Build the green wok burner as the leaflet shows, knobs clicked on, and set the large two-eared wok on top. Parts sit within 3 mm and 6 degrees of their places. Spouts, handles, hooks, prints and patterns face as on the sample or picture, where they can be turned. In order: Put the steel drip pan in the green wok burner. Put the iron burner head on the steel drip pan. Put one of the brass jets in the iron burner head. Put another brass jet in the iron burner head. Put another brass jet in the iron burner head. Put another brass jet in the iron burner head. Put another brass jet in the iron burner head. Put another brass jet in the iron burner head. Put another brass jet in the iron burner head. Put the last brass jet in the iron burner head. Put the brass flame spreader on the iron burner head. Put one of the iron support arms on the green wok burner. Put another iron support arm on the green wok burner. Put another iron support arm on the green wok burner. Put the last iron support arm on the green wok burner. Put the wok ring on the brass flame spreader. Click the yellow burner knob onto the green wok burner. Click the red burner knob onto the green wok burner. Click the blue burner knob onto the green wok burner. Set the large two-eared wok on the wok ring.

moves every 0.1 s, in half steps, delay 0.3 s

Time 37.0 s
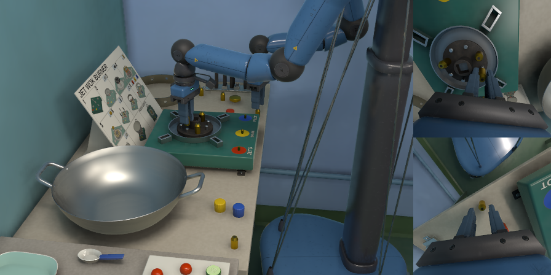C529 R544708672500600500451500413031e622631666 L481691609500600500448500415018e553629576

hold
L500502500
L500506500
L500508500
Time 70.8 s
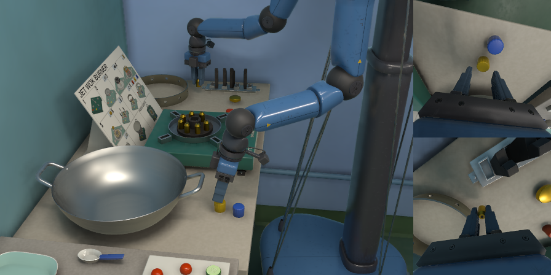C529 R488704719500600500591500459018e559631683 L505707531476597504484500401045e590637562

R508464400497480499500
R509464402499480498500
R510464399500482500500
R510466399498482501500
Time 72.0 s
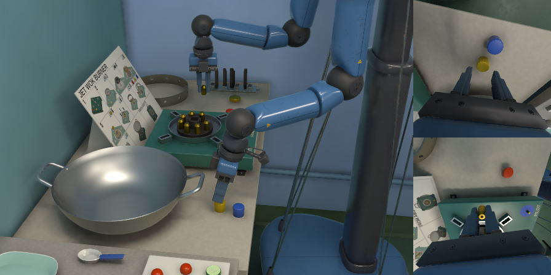C529 R495685655500600500600500501018e573636666 L505707531476597504484500401045e590637562

R508512403497482499500
R507522416497484499500
R505530446498490501500
R503532479500496500500
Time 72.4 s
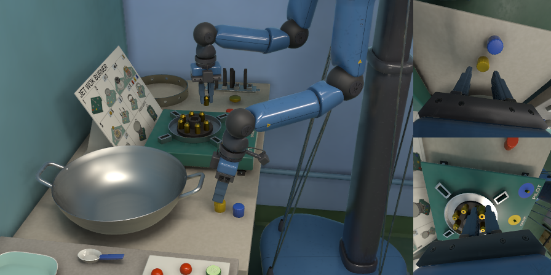C529 R497685631500600501599500517018e571636662 L505707531476597504484500401045e590637562

R500520496
hold
hold
hold
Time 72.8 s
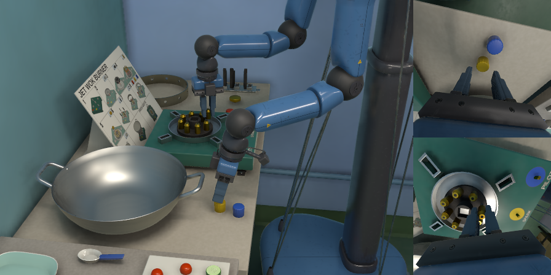C529 R498691622500600500597499523018e569635658 L505707531476597504484500401045e590637562

hold
R500502500
R502506499
R502508499
R500510500
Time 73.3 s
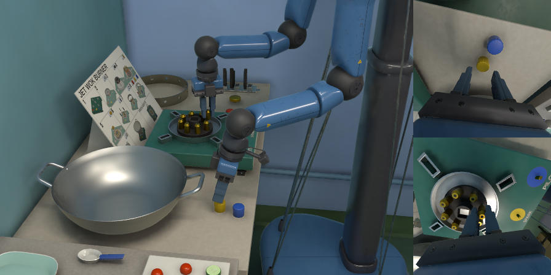C529 R498692622500600500597500523018e569635658 L505707531476597504484500401045e590637562

R500510500498500501500
R500508500
R500510500
R500510500
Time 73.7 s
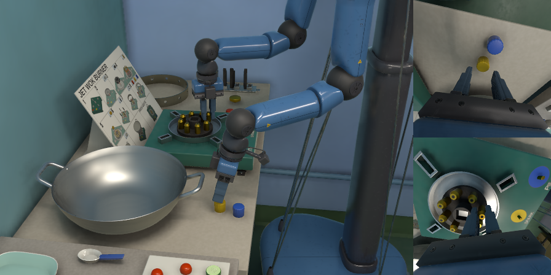C529 R498694622500600500597500523018e569635658 L505707531476597504484500401045e590637562

R500510500
R500508500
hold
hold
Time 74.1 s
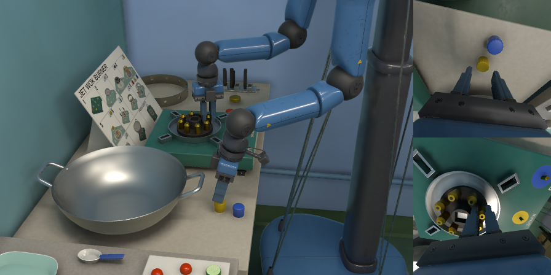C529 R498696622500600499597500523018e569635658 L505707531476597504484500401045e590637562

R500500500500500500510
R500500500500500500505
hold
hold
hold
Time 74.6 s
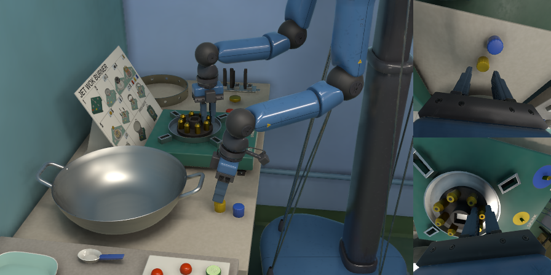C529 R498697622500600500597500523018e569635658 L505707531476597504484500401045e590637562

R500484500
R501466502
R507452519
R514448542
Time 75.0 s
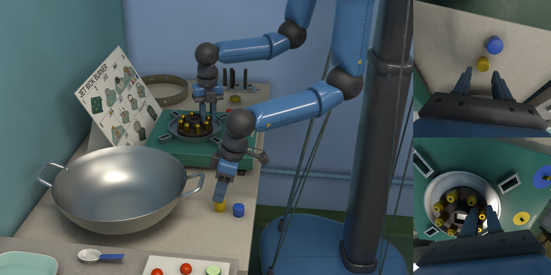C529 R498695622500600500597500523023e569635658 L505707531476597504484500401045e590637562

R523472569
R529504590500502500535
R532522600
R532526600
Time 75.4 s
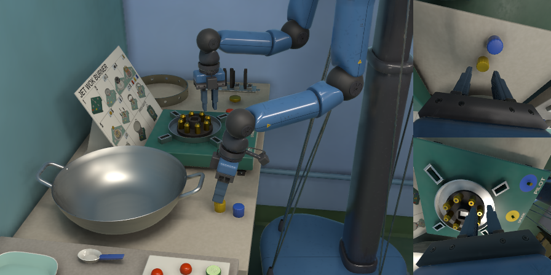C529 R500686628500600499597501523023e572636660 L505707531476597504484500401045e590637562

R532526600502502499500
R532524600
R534524599
R532526600503502501500
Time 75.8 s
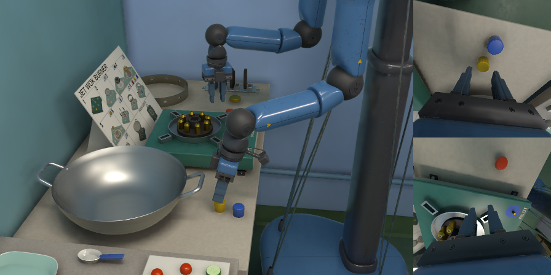C529 R507691650500600499598500522034e583637667 L505707531476597504484500401045e590637562

R532526600
R532524600
R533526602
R530526601502502499500
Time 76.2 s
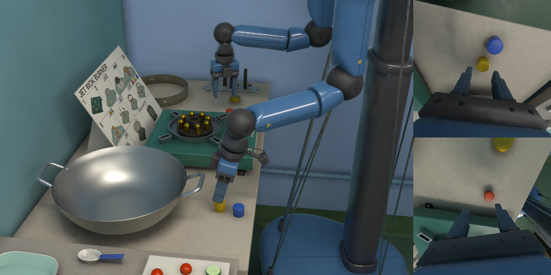C529 R514696672500600499598500521058e593637668 L505707531476597504484500401045e590637562

R530524597
R528522589
R518524563
R508528534
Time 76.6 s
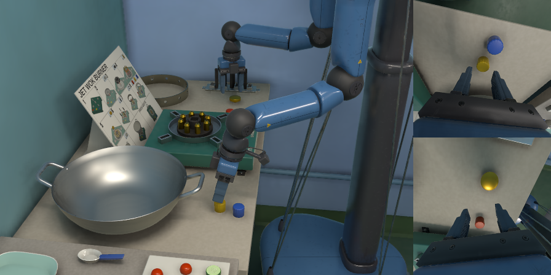C529 R521702694500600499598500520058e595637666 L505707531476597504484500401045e590637562

R504518512
R501506502
hold
hold
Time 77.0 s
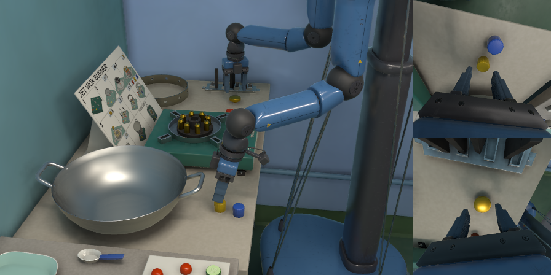C529 R525708706500600499598500520058e593637666 L505707531476597504484500401045e590637562

R498508501
R498518501500502500500
R500526500
R500530500
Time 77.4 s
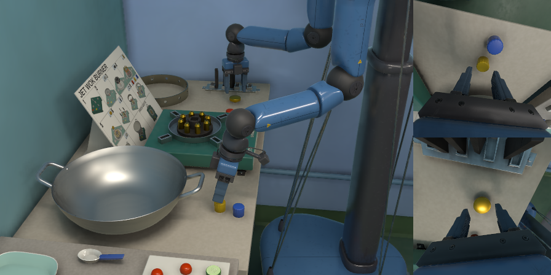C529 R524708706500600500598500520058e593637666 L505707531476597504484500401045e590637562

R500528500
R500522500
hold
R500502500
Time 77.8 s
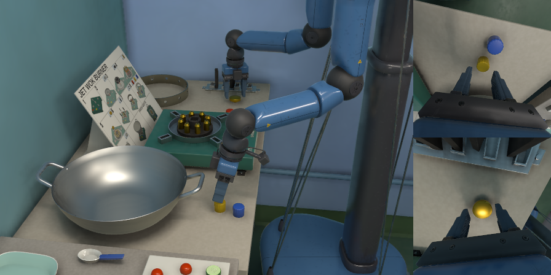C529 R524714706500600500598500519058e592637666 L505707531476597504484500401045e590637562

R500500500500500500460
R500500500500500500460
R500500500500500500460
hold
R500500500500500500460
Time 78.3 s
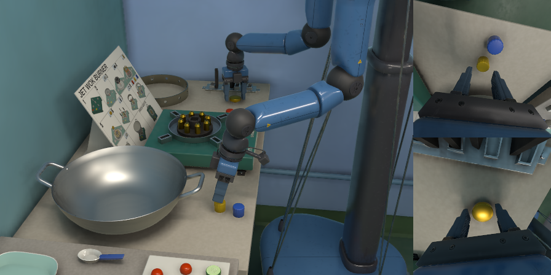C529 R524716706500600500598500519058e591637667 L505707531476597504484500401045e590637562

R500498500500500500490
R500496500500500500490
R502484499500500500490
R499470494
R487456473
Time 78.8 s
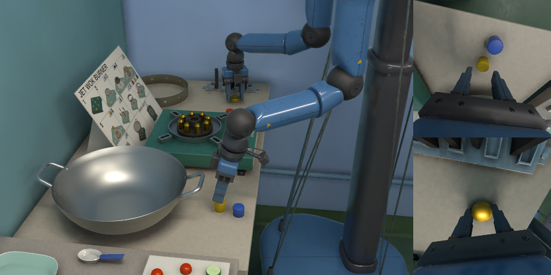C529 R524716706500600500598500519044e591637667 L505707531476597504484500401045e590637562

R477446449500498500500
R470448430
R466456418
R462460414
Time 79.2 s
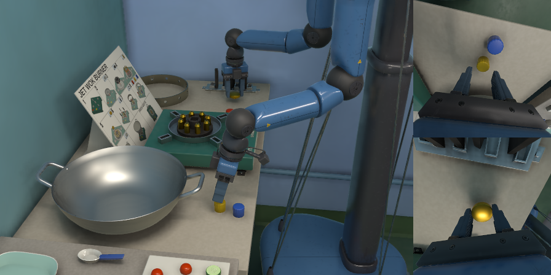C529 R523710703500600500598500519044e592637666 L505707531476597504484500401045e590637562

R462460414498498501500
R462458414
R462458414
R461462412
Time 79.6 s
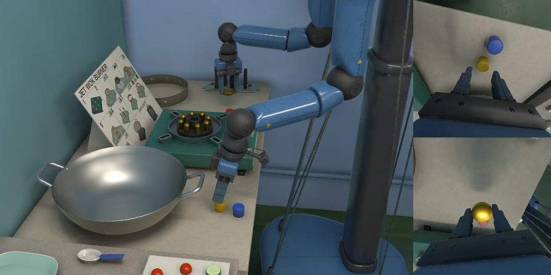C529 R516700686500600501598500520044e593637667 L505707531476597504484500401045e590637562

R461466412500498500500
R460470410
R459474409
R459480409497498499500
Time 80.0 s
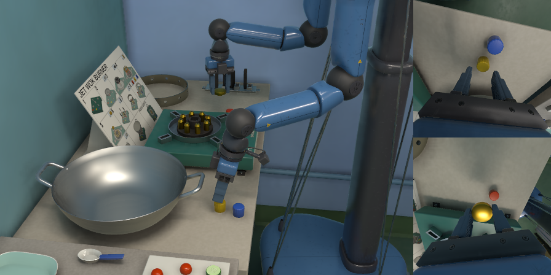C529 R508691667500600501598500521044e587637668 L505707531476597504484500401045e590637562

R458486407
R458492407
R459496409
R461500412498498501500
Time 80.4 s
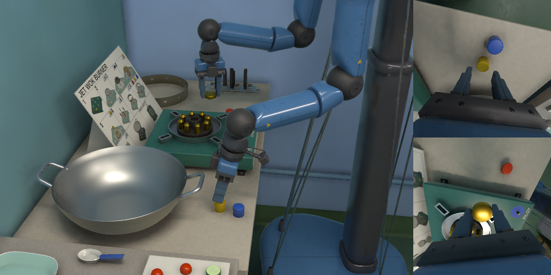C529 R499686647500600501598500522044e576637665 L505707531476597504484500401045e590637562

R466504423
R479512448
R489518474
R496514493
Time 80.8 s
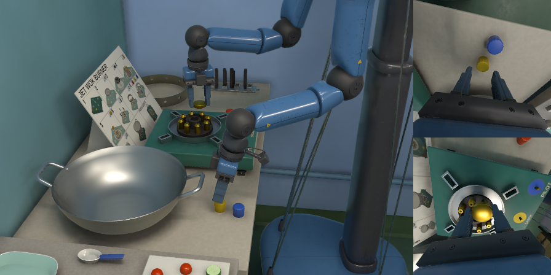C529 R490685627500600500597500523044e563633657 L505707531476597504484500401045e591637562

hold
hold
hold
hold
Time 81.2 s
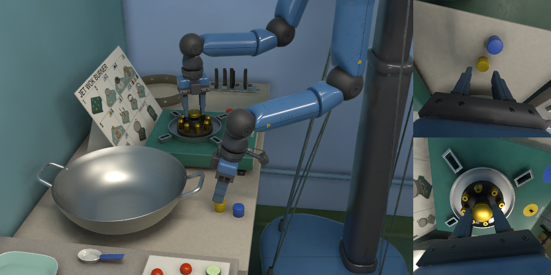C529 R487689619500600500597500523044e559631654 L505707531476597504484500401045e590637562

hold
R502500499497500499500
R502502499
R500504500497500499500
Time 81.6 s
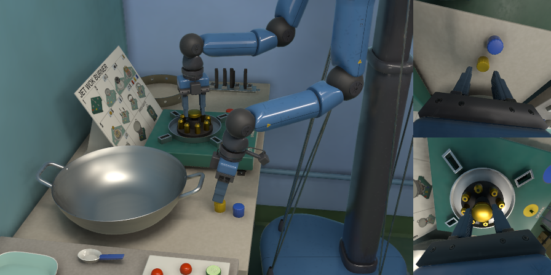C529 R487689619500600500597500523044e559631654 L505707531476597504484500401045e590637562

R500506500
R500508500498500501500
R501508502
R501508502
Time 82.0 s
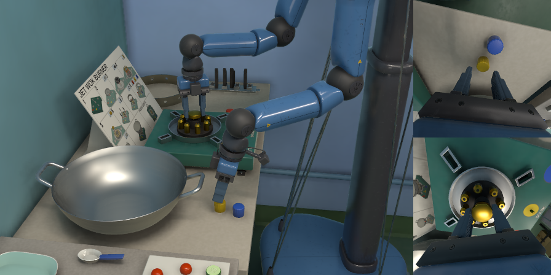C529 R487690619501600498597500523044e559631654 L505707531476597504484500401045e590637562

R500510500
hold
hold
R500500500500500500510
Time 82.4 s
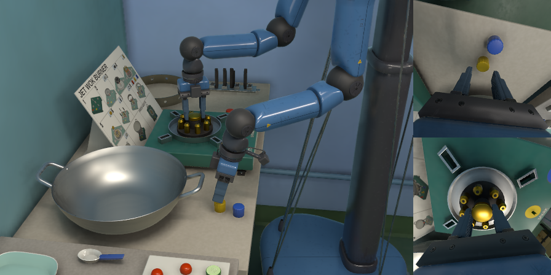C529 R487692619501600497597500523044e559631654 L505707531476597504484500401045e590637562

R500502500500500500505
hold
hold
hold
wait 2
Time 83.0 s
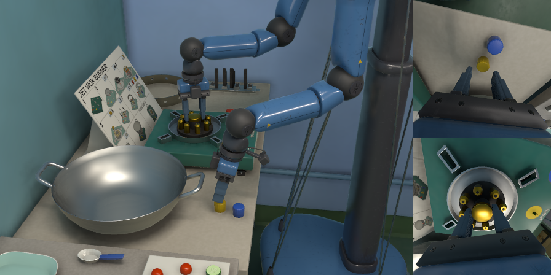C529 R487692619500600497597500523045e559631654 L505707531476597504484500401045e590637562

R501488502
R502472504
R506468526500512500500
R511476562500530500493
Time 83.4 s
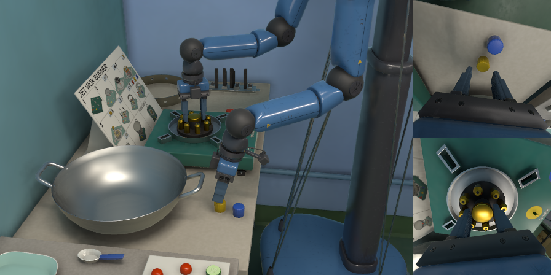C529 R487693619501600497597500523049e559631654 L505707531476597504484500401045e590637562

R515488589502540499500
R518496603502546499500
R519502607500548500500
R519504607502550499500
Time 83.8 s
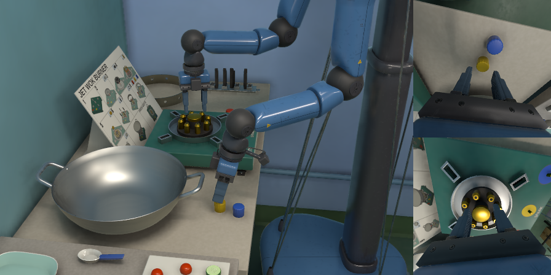C529 R488687626500600497599500512049e562633657 L505707531476597504484500401045e590637562

R518504605502550499500
R517502606503548501500
R519504607502548499500
R519504607502550499500
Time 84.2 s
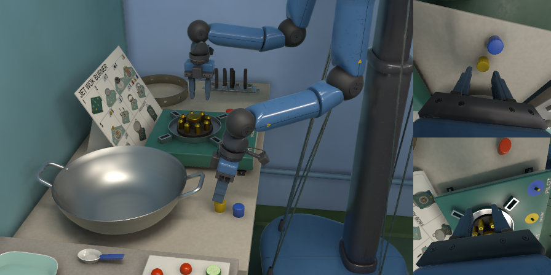C529 R492687649500600497597500476042e570636665 L505707531476597504484500401045e590637562

R517502606502548499500
R517504607502548499500
R519504607502548499500
R518504605502550499500
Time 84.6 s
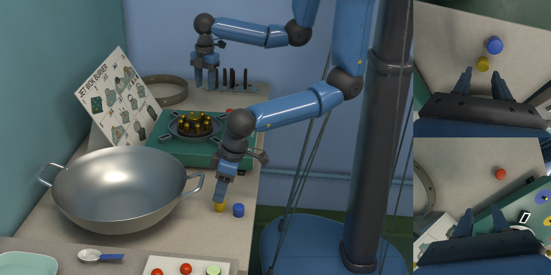C529 R496688673499600498581500441042e576637669 L505707531476597504484500401045e590637562

R517504606504550498500
R517502607504548498500
R516502608502548499500
R517504607502548499500
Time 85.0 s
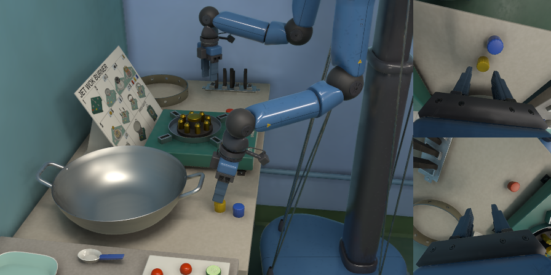C529 R500688697499600498553499415042e576637672 L505707531476597504484500401045e590637562

R516502604502548499500
R515502598502546499500
R512508574502534499500
R508518543500518500500
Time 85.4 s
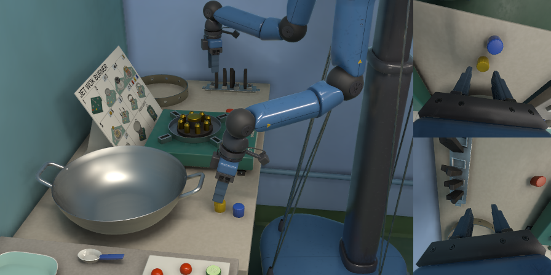C529 R504689721500600500518500402042e572635678 L505707531476597504484500401045e590637562

R503518519500508500500
hold
hold
hold
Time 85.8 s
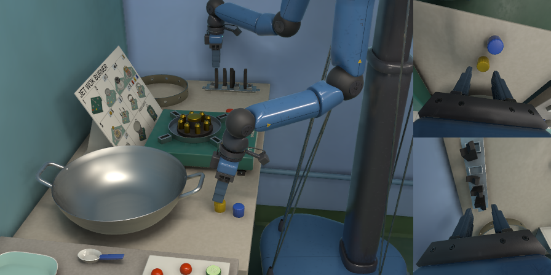C529 R507692737500600499492499400042e568633686 L505707531476597504484500401045e590637562

hold
hold
R500512500
R500526500
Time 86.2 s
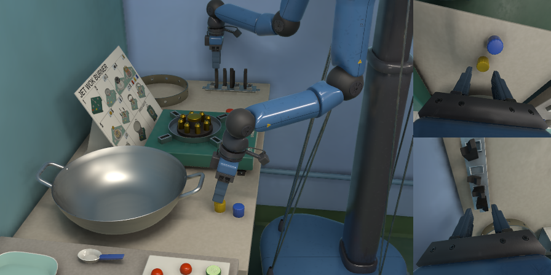C529 R507693738500600500490500400042e568633686 L505707531476597504484500401045e590637562

R500536500
R500540500
R500536500
R500528500
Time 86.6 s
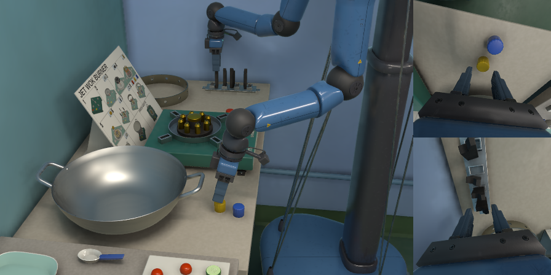C529 R507697738500600500491500400042e568633686 L505707531476597504484500401045e590637562

R500516500
hold
hold
R502500499500502500460
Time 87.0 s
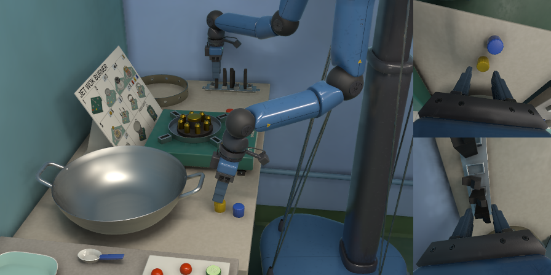C529 R507704738500600500491500400042e567633687 L505707531476597504484500401045e590637562

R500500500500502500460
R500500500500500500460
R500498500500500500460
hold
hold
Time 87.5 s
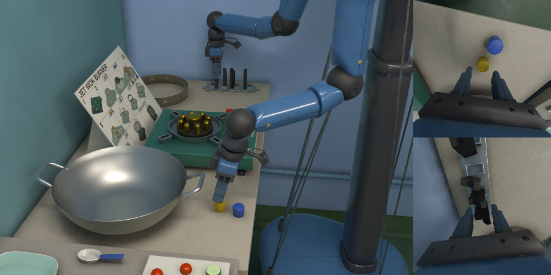C529 R507704738500600500490500401040e567633687 L505707531476597504484500401045e590637562

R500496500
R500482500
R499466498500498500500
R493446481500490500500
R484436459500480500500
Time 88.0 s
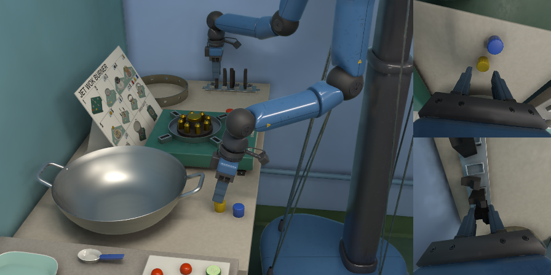C529 R507704738500600500490500401030e567633686 L505707531476597504484500401045e590637562

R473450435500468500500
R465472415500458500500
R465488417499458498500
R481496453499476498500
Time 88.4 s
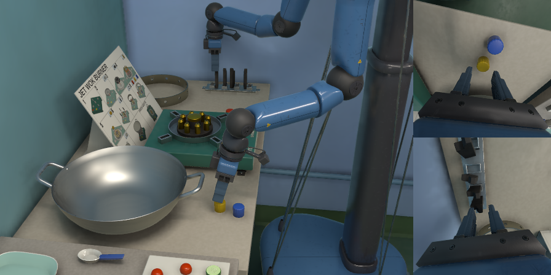C529 R505693733500600500498500400027e568634684 L505707531476597504484500401045e590637562

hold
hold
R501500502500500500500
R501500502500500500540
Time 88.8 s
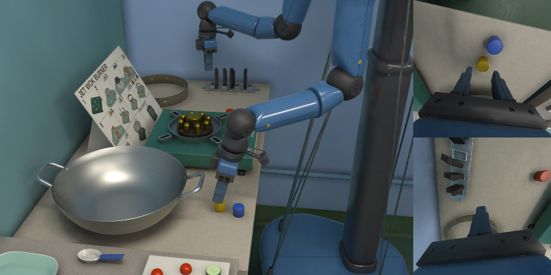C529 R498689718501600501524501403000e568634679 L505707531476597504484500401045e591637562

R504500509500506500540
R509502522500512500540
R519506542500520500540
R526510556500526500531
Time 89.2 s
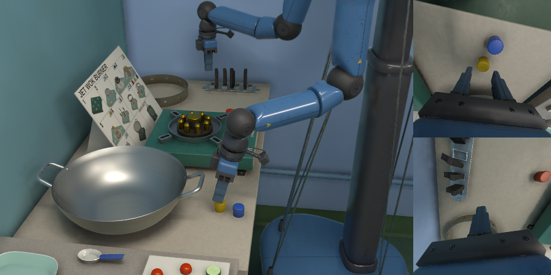C529 R499689718501600500524500403000e568634679 L505707531476597504484500401045e590637562

R527512565500528500500
R526510561501528502500
R520506546501522502500
R512504530500514500500
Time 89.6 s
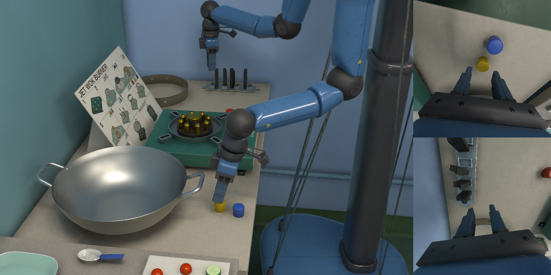C529 R502691727501600500510500401041e568634682 L505707531476597504484500401045e590637562

R507502514
R502500504500502500500
hold
hold
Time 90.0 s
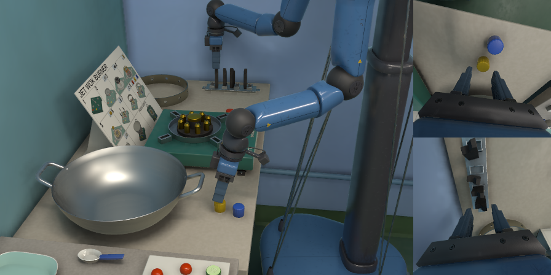C529 R507693737500600500493500400043e568633686 L505707531476597504484500401045e590637562

R499512498500502500500
R499524498
R499534498502502499500
R497538499
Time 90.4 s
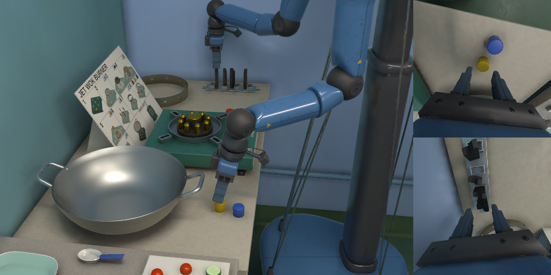C529 R507693738500600500492500400043e568633686 L505707531476597504484500401045e590637562

R500536500500500500500
R500528500
R500516500
hold
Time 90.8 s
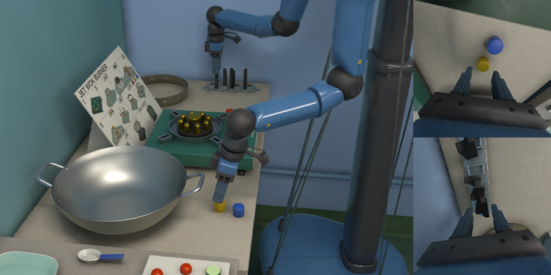C529 R507700737500600500491500400043e567633686 L505707531476597504484500401045e590637562

hold
R502500499500500500460
R502500499500500500460
R500500500500500500460
R500500500500500500465
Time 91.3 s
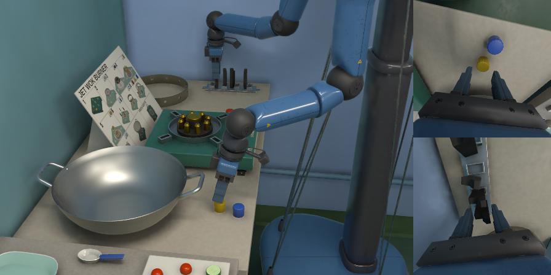C529 R507704738500600500491500400043e567633686 L505707531476597504484500401045e590637562

hold
hold
R500496500
R500482500
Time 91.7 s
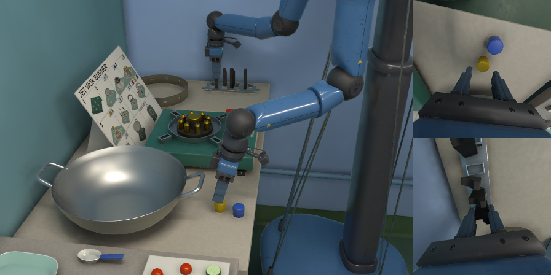C529 R507704737500600500491500400030e567633686 L505707531476597504484500401045e590637562

R499466498500498500500
R491446482500490500500
R482434460500480500500
R474448435500468500500
R466470414500458500500
